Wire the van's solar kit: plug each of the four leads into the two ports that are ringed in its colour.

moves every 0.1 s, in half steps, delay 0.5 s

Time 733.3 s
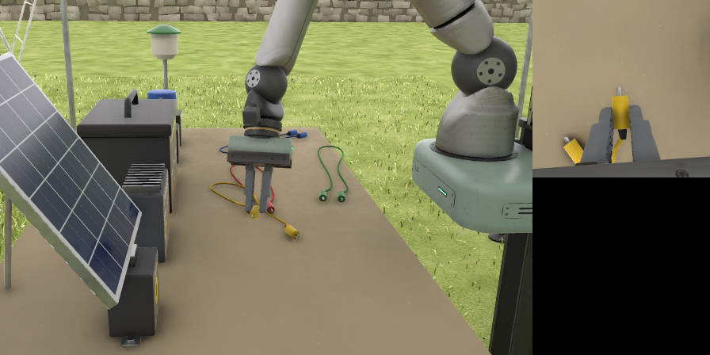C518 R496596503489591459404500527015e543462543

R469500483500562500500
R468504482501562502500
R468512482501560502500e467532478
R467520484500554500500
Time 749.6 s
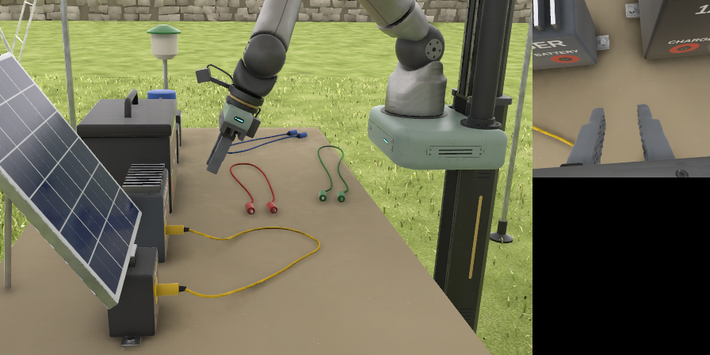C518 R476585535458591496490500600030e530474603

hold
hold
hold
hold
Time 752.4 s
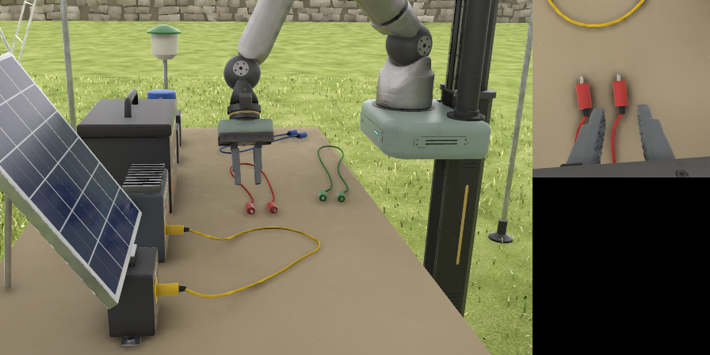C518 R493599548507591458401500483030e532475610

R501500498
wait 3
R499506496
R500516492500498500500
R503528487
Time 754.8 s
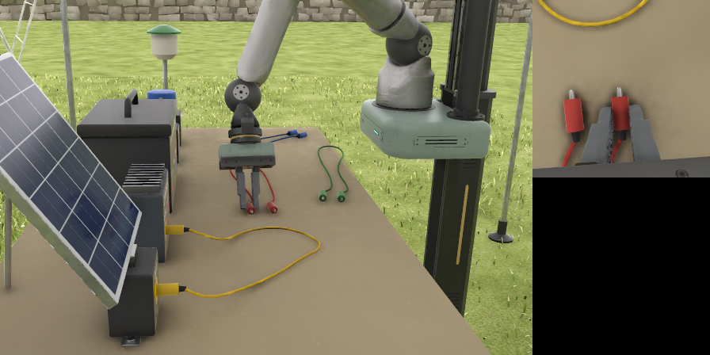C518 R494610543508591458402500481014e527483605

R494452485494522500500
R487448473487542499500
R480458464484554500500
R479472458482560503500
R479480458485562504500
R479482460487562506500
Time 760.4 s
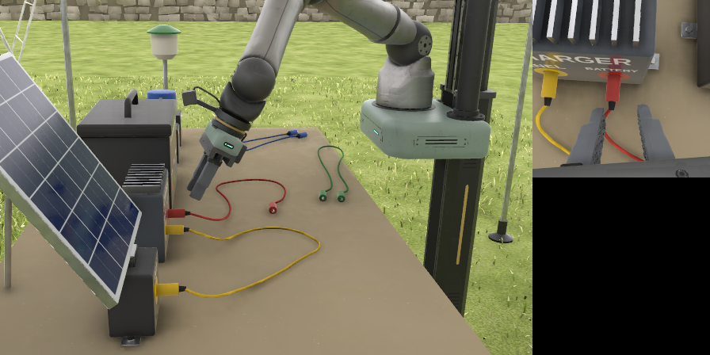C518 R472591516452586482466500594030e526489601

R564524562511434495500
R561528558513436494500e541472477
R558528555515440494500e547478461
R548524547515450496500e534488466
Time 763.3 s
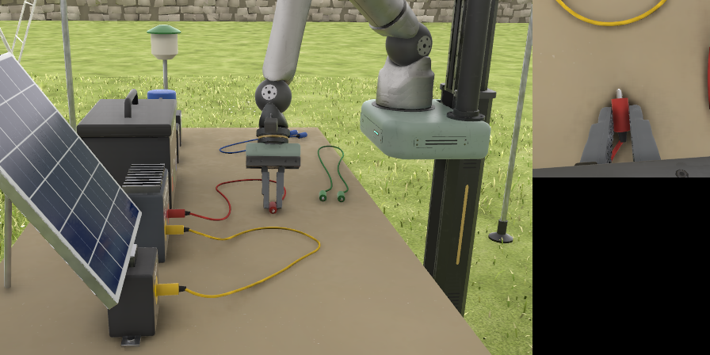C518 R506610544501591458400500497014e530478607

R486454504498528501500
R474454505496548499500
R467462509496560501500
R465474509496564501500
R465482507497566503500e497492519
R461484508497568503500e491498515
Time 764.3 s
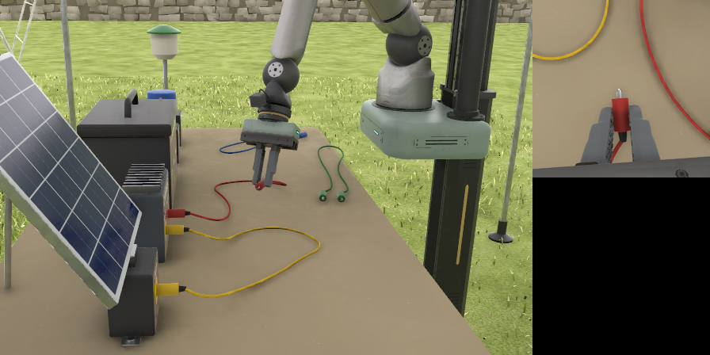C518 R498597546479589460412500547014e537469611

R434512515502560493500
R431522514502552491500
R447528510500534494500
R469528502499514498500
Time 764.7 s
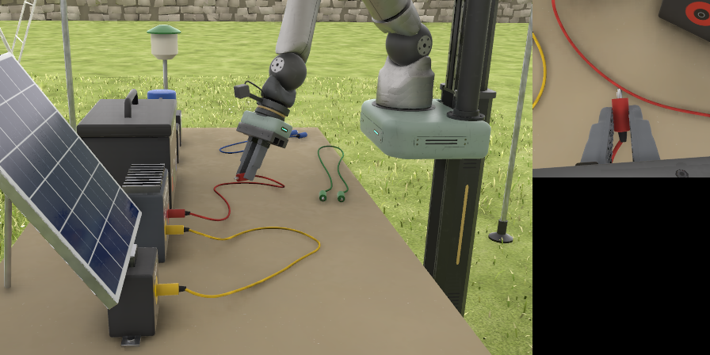C518 R489595548460588475446500584014e537470609

R485518500
hold
hold
hold
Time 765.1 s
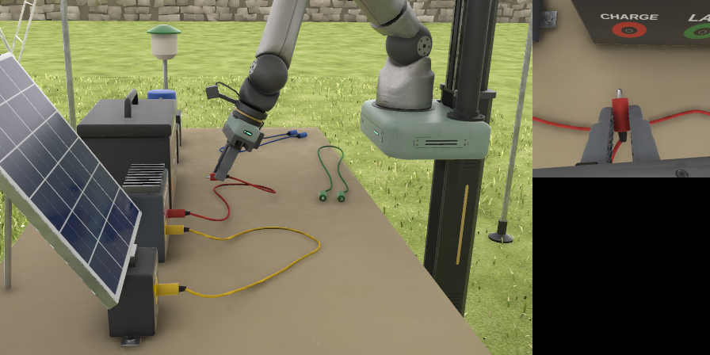C518 R474598551458591494487500599014e529479608

R489500499
R479498497
R464498497
R456498497
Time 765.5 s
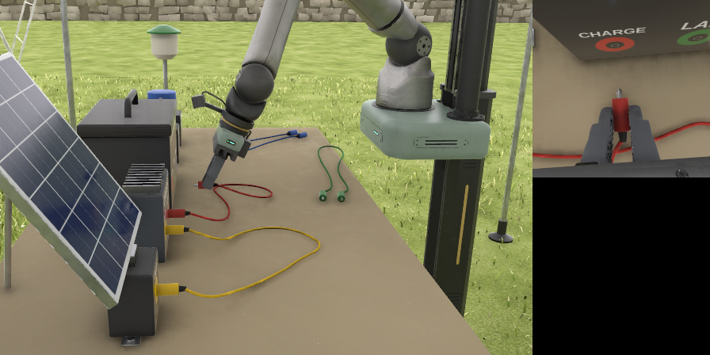C518 R472601551458591496490500599014e528481607

R460500496
R470500496
R475498498501500502500
R475498498
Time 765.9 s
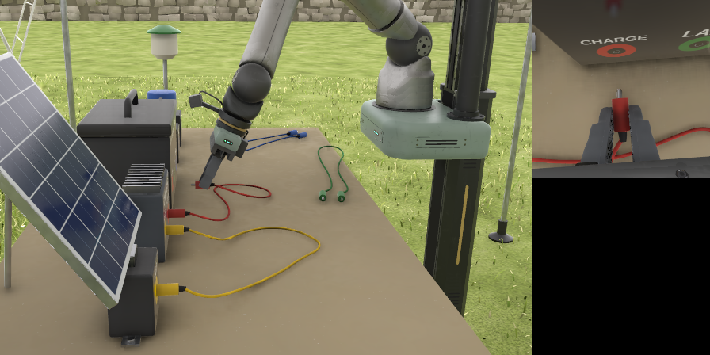C518 R468601551458591496490500599014e525483608

R473494499
R470494497499500504500
R472494497
hold
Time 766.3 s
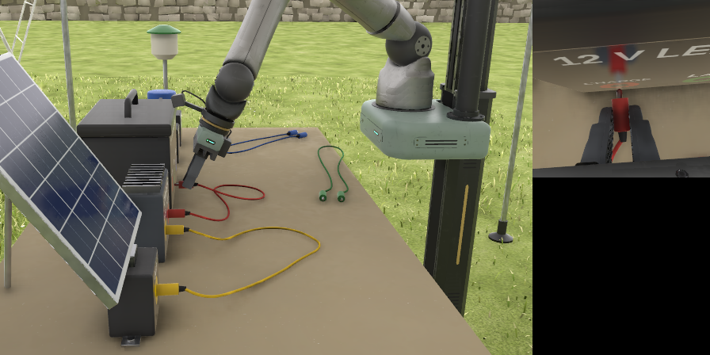C518 R460601550458591496490500599014e522487610

R485496498
R489496499
R494498500
R500500500499500502500
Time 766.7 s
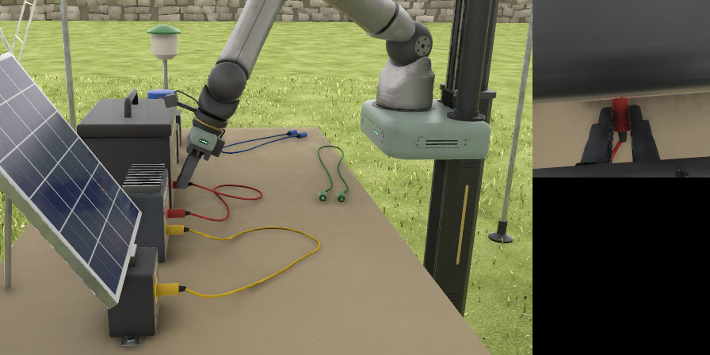C518 R458601550460591497490499599014e520489610

hold
hold
R500500500500500500516
hold
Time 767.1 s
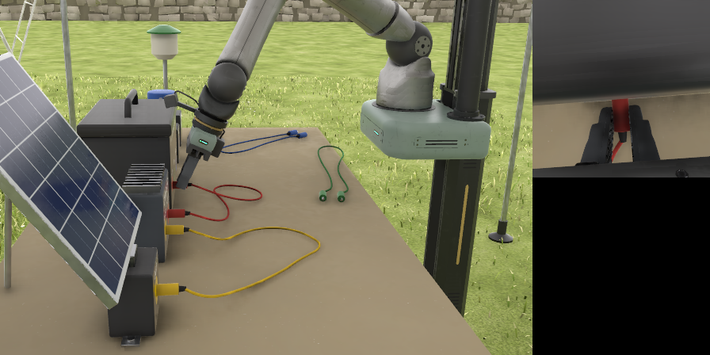C518 R458601550459591496490499599014e521489610

hold
hold
R504492501
R513478501e515478500
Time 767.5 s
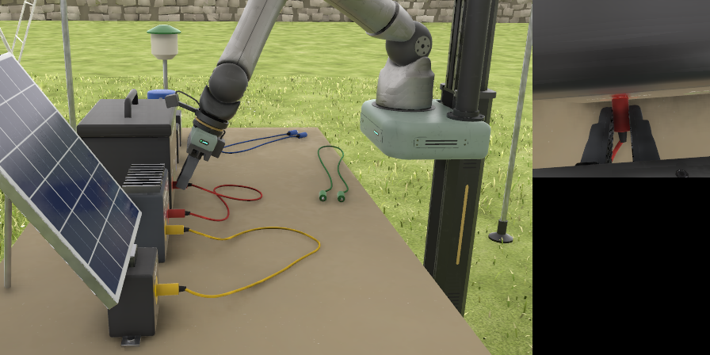C518 R458601550458591496490500599015e521488610

R523464517500508500500
R536460544500522500500
R544468573500534500500
R547482593500544500500
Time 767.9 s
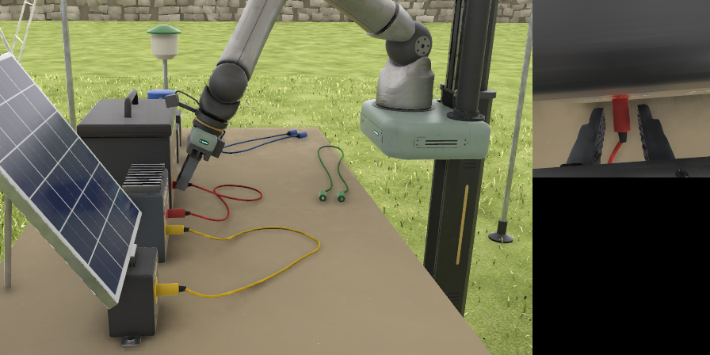C518 R458601550458591496490500599030e521488610

R546492602500550500500
R544494604502552499500
R547494606502552499500e531464515
R547496606499552498500e529466515
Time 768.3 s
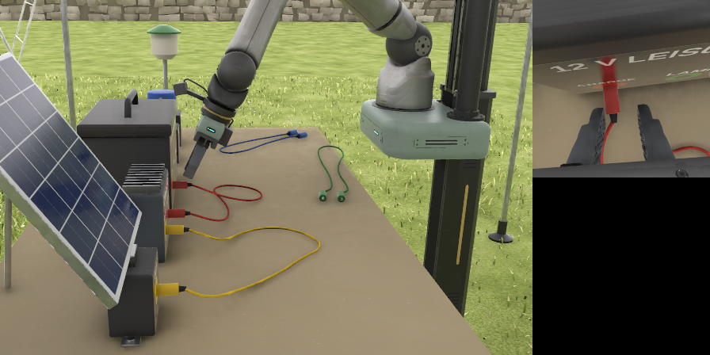C518 R465593557458591500501500600030e528477612

R546496604499550498500
R544498604502552499500
R546500604502552499500
R546502604502550499500
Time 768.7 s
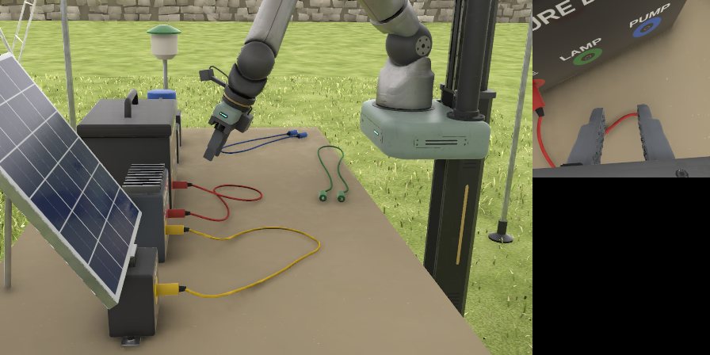C518 R475591579460590516537500593030e536468616

R545502606500550500500
R546504602499550498500
R546506602499550498500
R546506602502550499500e504492524
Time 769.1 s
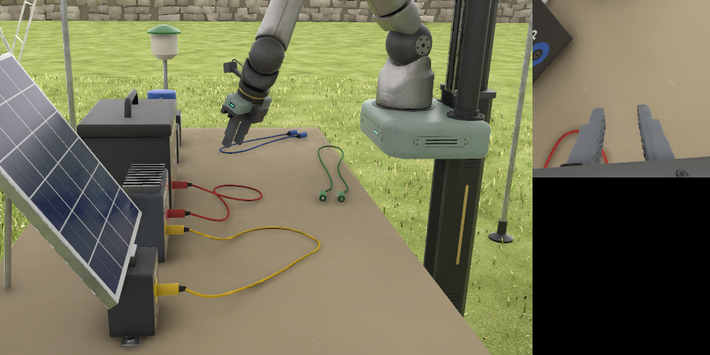C518 R485590602469591529570500571030e540462621

R546506602502550499500e502494524
R545508600500550500500e496496532
R543510600500550500500e493498535
R543510600500548500500e489500538
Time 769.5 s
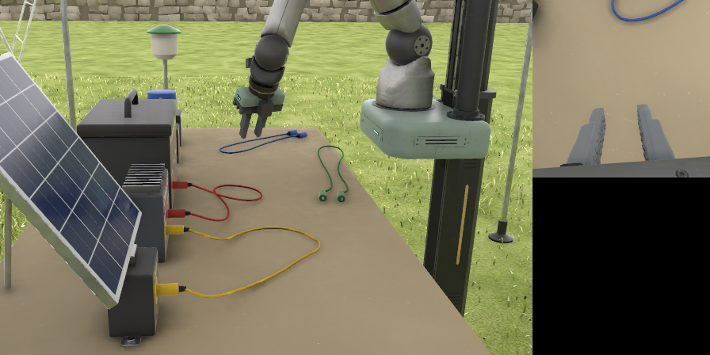C518 R495591625483591538592500540030e542458628

R543510598500548500500e488502540
R544510598500548500500
R544512598501548498500
R544512598501548498500
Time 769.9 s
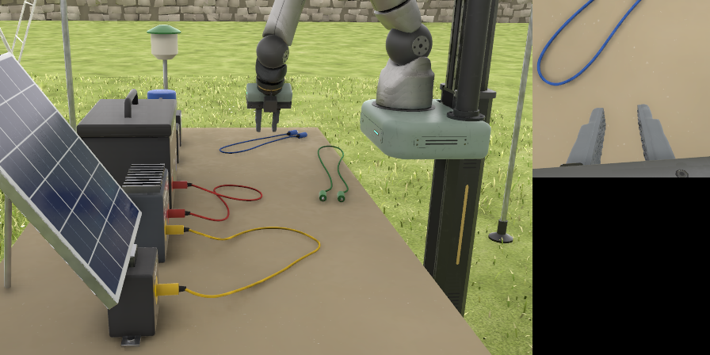C518 R505593648499591542600500502030e541457635

R542512595500546500500
R540512589500544500500
R532510574500536500500
R522508550500524500500
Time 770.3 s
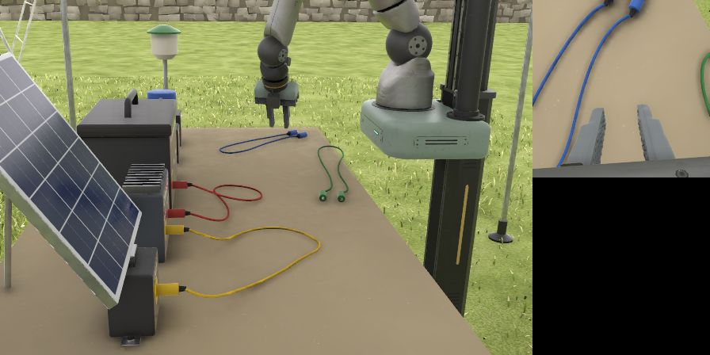C518 R514595670515591539594500465030e538458645

R511504526500514500500e499504529
R503500510e502500516
Re501498504
hold
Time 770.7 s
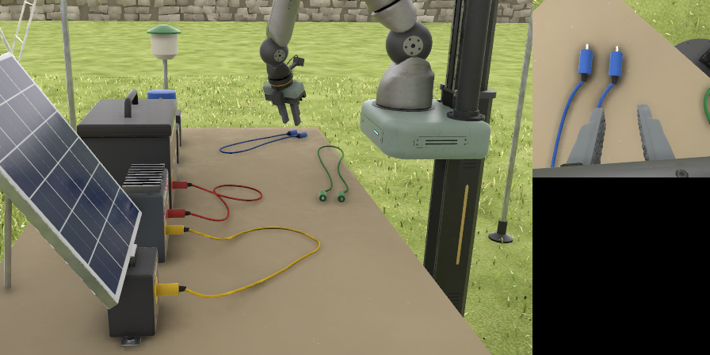C518 R523598690528591532576500435030e535460658

hold
R504508501
R507516504
R510528508
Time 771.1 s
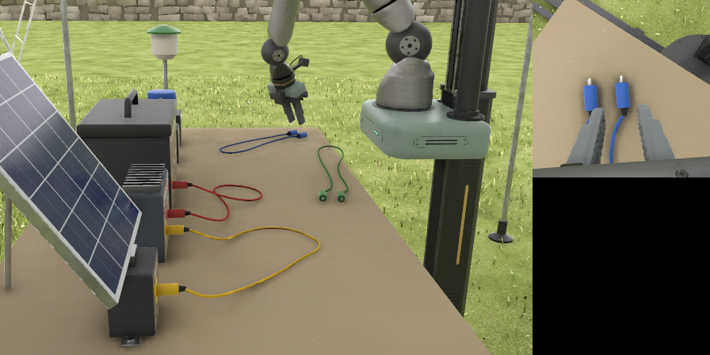C518 R526598696531591529570499428030e535460662

R515536510
R513536511
R508530508
R506522507
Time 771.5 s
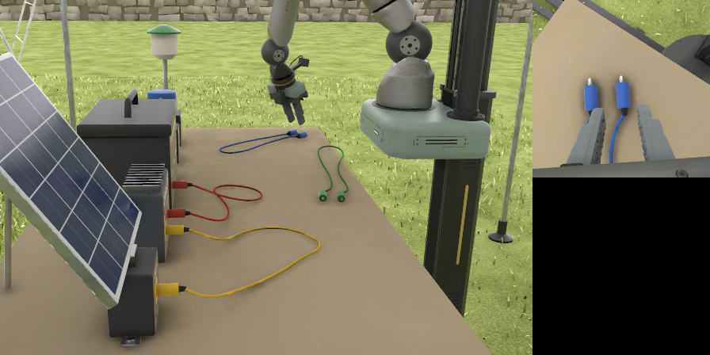C518 R526600696530591529570500429030e534462662

R505516505
R503510503
hold
hold
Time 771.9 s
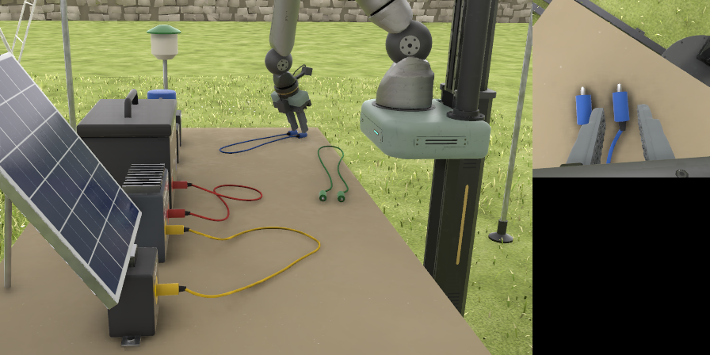C518 R529607698531591529570499429030e527467663

R500500500502500501470
hold
R499500498500500500500
hold
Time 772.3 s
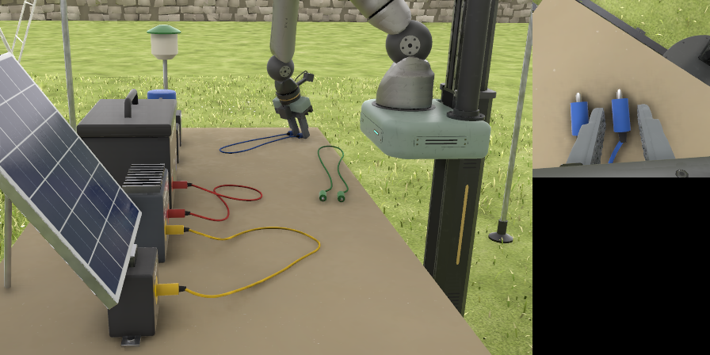C518 R530610699531591529570499429030e526469663

hold
hold
R500482500
R497464497500496500500
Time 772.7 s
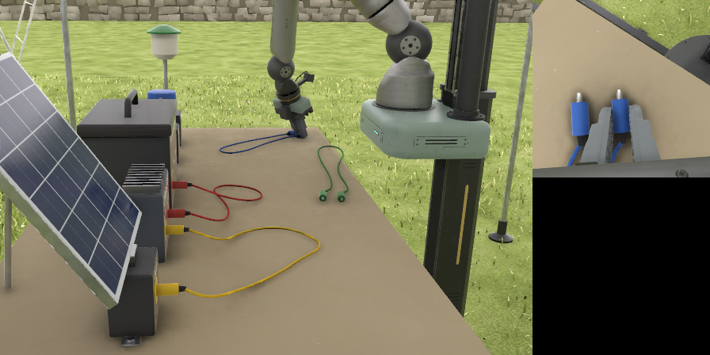C518 R530610699530591530570501429015e525469662

R478452479502482499500
R455448456503464497500
R438454438503448495500
R430466432503438497500
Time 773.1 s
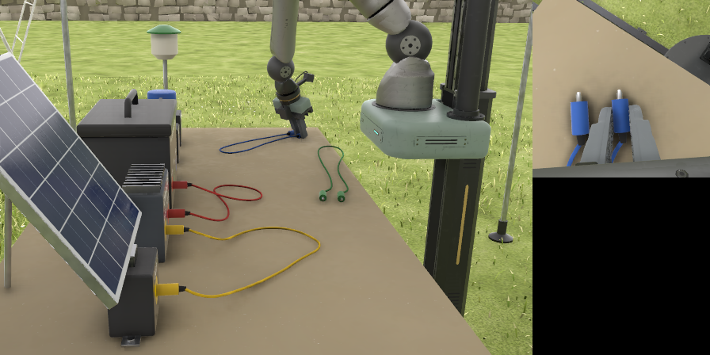C518 R529609699530591530570500429015e527468663

R425476429506434498500
R425478429506434498500e514492443
R428482432502434499500e516492452
R433488435500434500500
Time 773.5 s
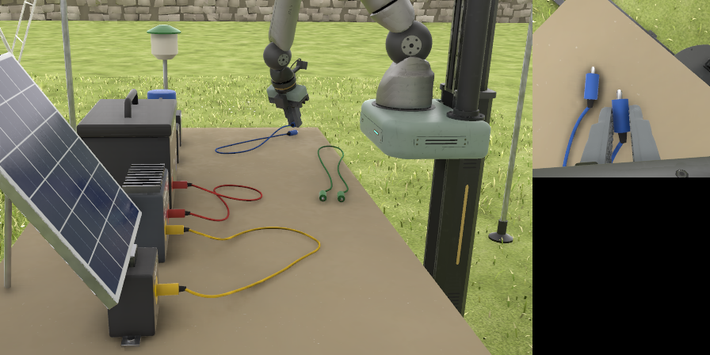C518 R521598690523590538586500449015e535460655

R437492440500434500500
R439494442500434500500
R444498444498434501500
R446502446498434501500
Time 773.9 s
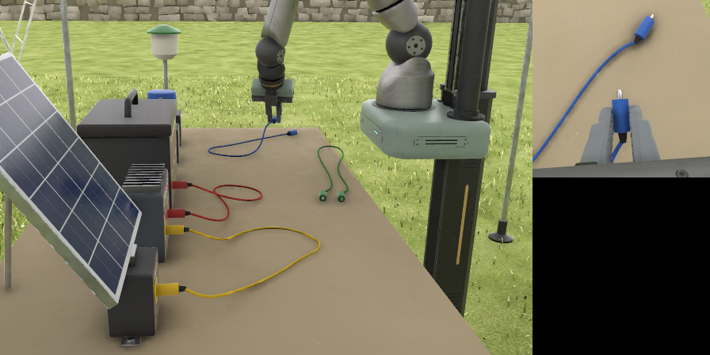C518 R505593674502588547600500497015e538458643

R449504449498434501500
R450504451498434499500
R452506453497434497500
R453508455497434497500
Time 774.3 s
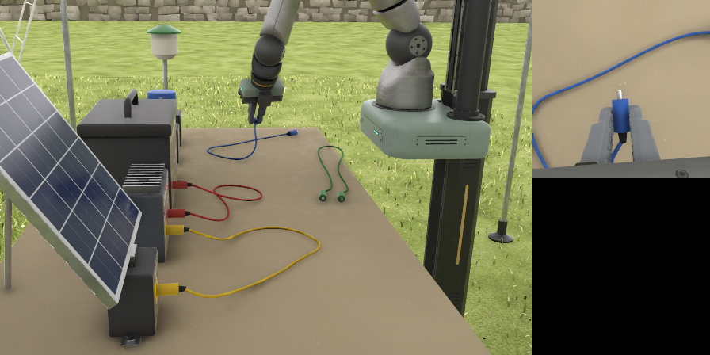C518 R491592661478588542588499547015e540457638

R450508453498434499500
R450508453499434498500
R448514454499436498500
R452522459499444496500
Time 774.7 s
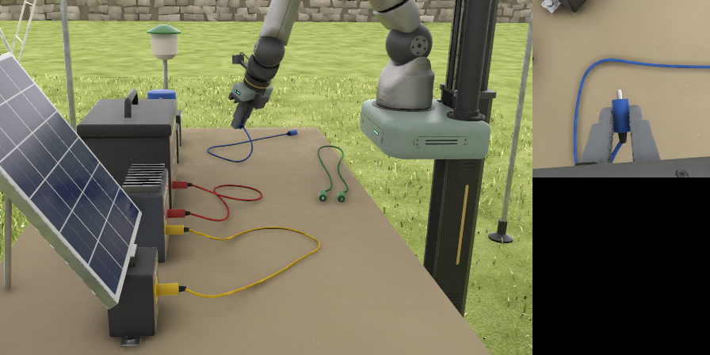C518 R480593650462589525554500584015e539458636

R460528473499464498500
R474526488500484500500
R487516497
hold
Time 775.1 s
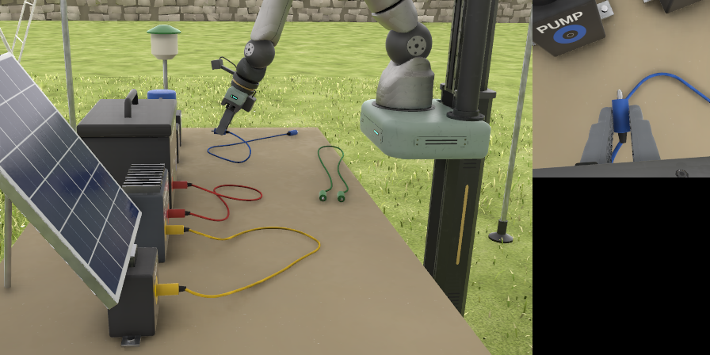C518 R470596640457590504507499600015e534461644

R500500500
hold
hold
hold
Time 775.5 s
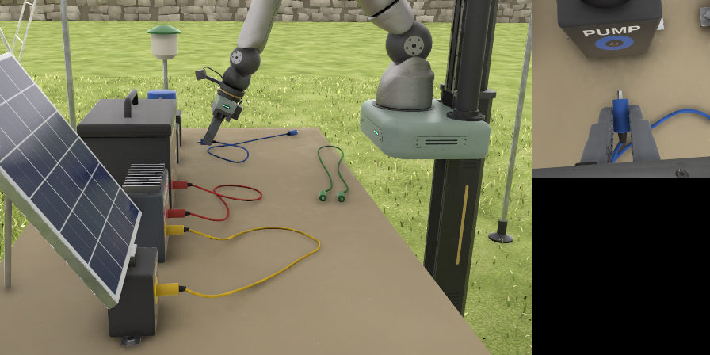C518 R463601636458591496490499599015e527466648

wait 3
R490500501
R477498498
R464498495
R455500495
R460500496
R468498496
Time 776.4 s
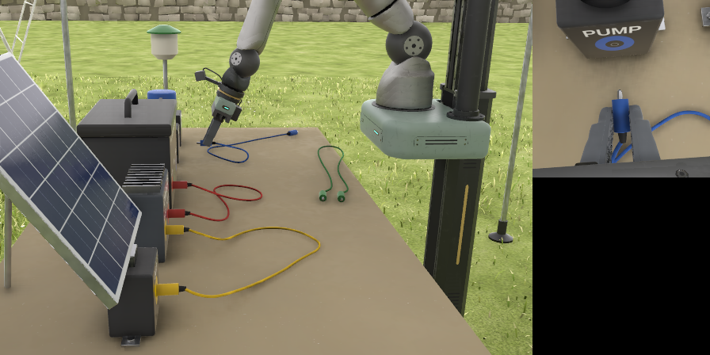C518 R463601636458591496490499600015e527467648

R474498496499498502500
R477498498
R475494498
R473494499501502504500
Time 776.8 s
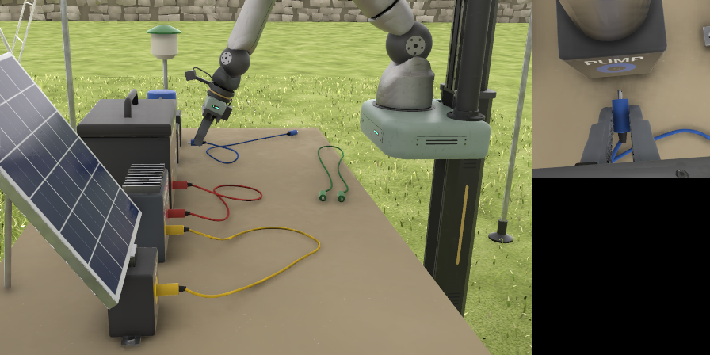C518 R455601635458591496490500600015e525469642

R479494499
hold
R485494500
R490496501
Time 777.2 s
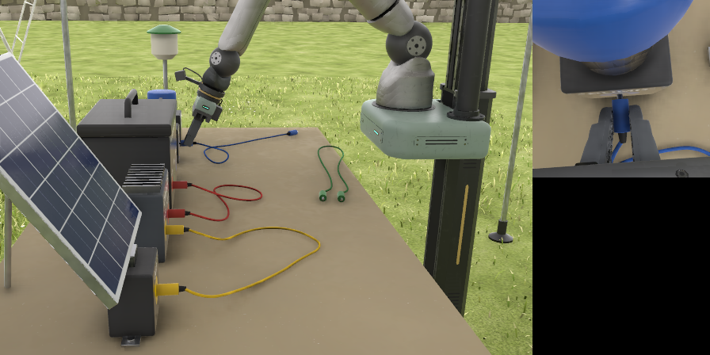C518 R451601635459591495489500599015e523471639

R496498501
R501498502501500502500
hold
hold
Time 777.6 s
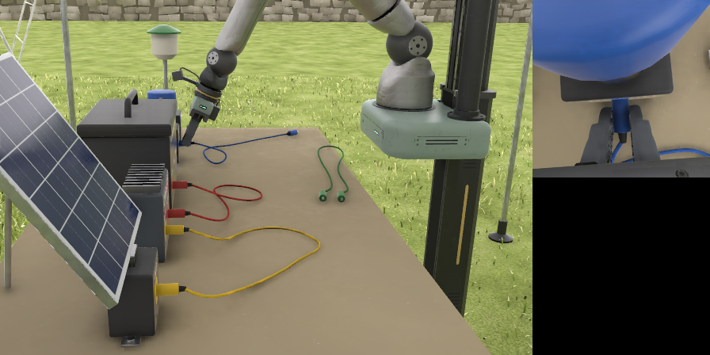C518 R450601634459591496490500599015e523471638

R501498502500500500515
hold
hold
hold
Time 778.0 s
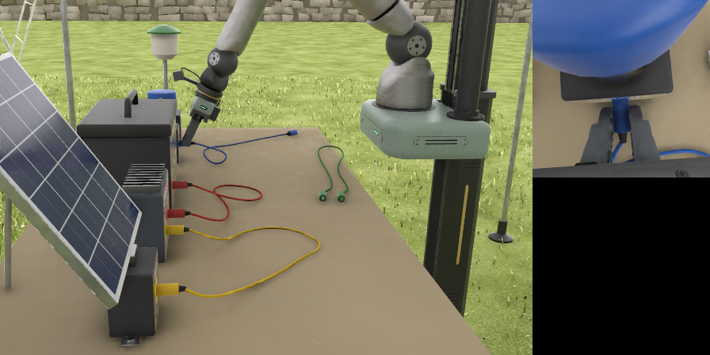C518 R450601634458591496490500599015e523471639

R502498499
R508486500
R518472504501504502500
R539462523500516506500
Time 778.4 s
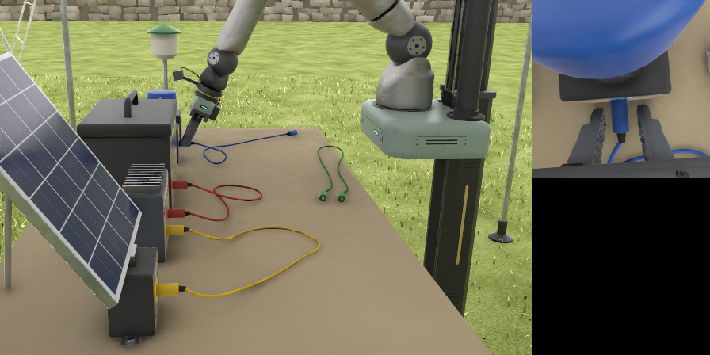C518 R450601635458591496490500599030e523471639

R557460543500532508500
R568472563501548512500
R573486572502558516500e533470533
R575492580504564514500e525480522
R572494578505564511500e518486499
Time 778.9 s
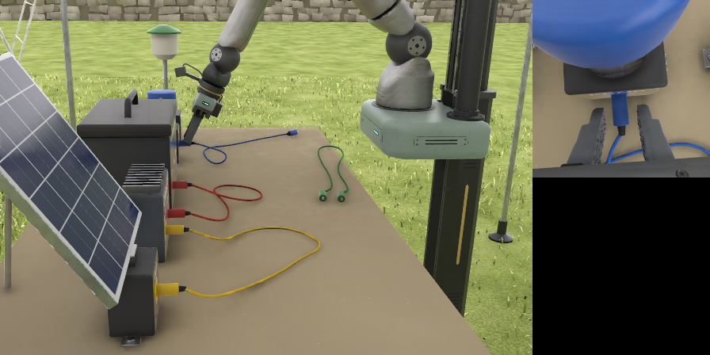C518 R453596636457590497493500600030e529466640

R568498571506564509500e510494485
R565502568503566505500e504498484
R562506564500566500500
R560508561499566498500
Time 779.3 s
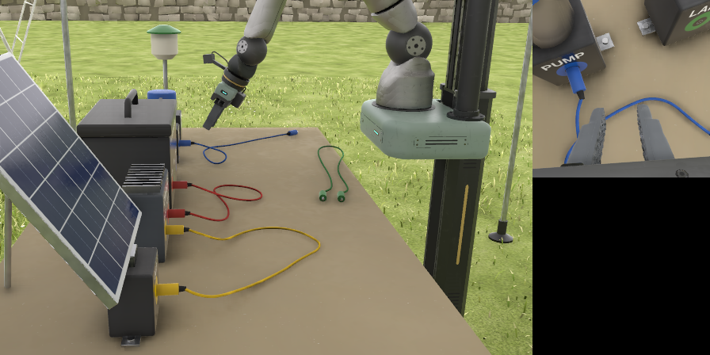C518 R468591650450585516531500595030e537458646

R557508557499566498500
R554510556497564497500
R554512556495566497500
R554512554493566498500
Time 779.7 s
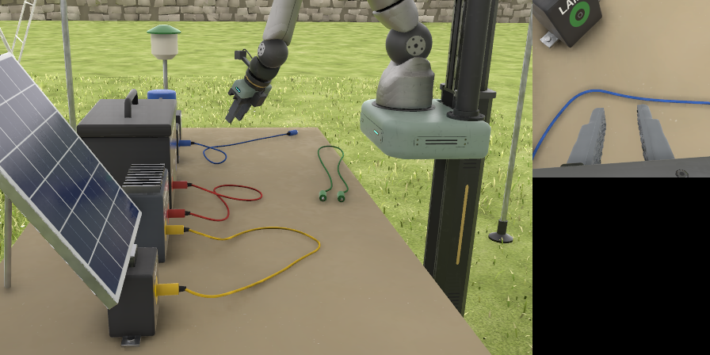C518 R483590666460582541573501569030e539457643

R551512551492564500500
R551514551492564500500
R548514549492566502500
R548514549490564503500
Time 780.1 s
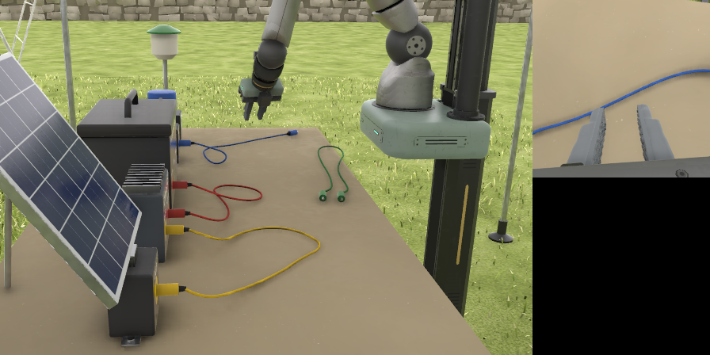C518 R496592679486583553597500526030e536459646

R548514547491562504500
R544512542491558504500
R531510531495544503500
R520506522497528503500
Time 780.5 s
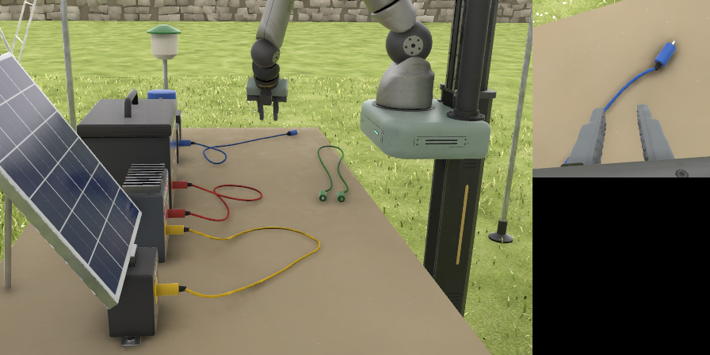C518 R507595691512587549597500476030e534461656

hold
R503500503
R500500500500500500500
R500500500
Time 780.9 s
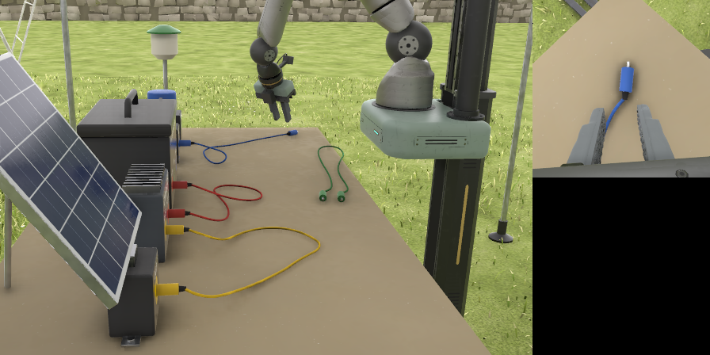C518 R517598701528590533576500435030e534462668

hold
R502506501
R505516505
R511528510
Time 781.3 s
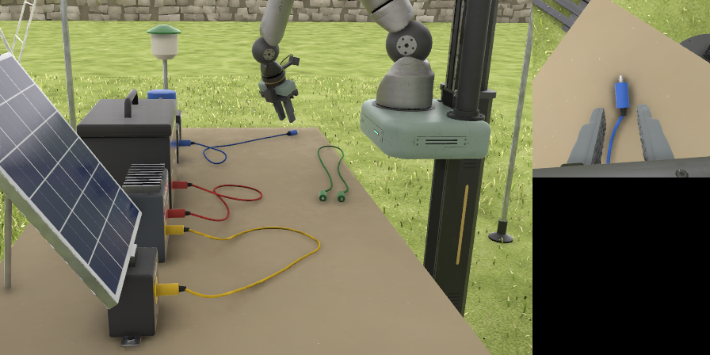C518 R519599702530591530570500429030e535463670

R513536511
R513536511
R511530510
R506522507
